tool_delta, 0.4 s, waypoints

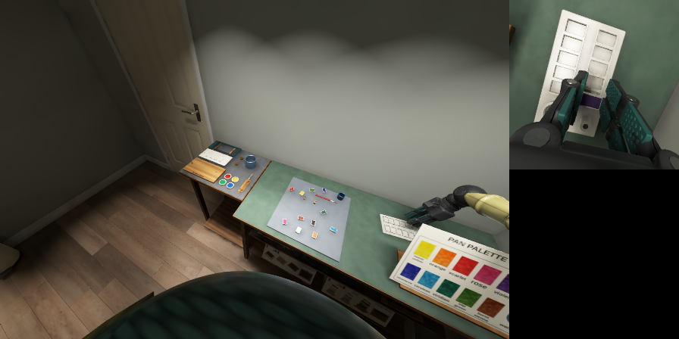R 783 759 433, -27 96 10, 35 0 94, 29. Camera 826, 0 69 72, 100 0 0

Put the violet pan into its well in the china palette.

R500500502499500502494
